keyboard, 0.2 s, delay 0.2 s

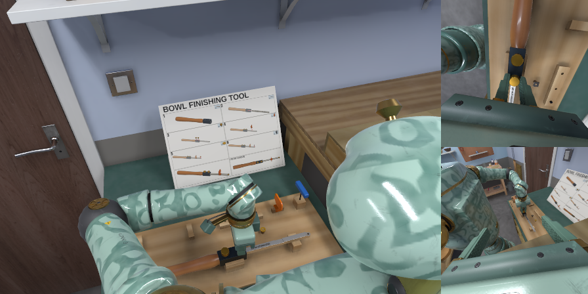R 430 395 408, -91 40 -4, -6 -4 100, 110. L 27 718 449, 0 100 0, -15 0 99, 20. Base. Camera 1664, -2 64 77, 100 3 0

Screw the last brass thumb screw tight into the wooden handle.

L> e24 x20
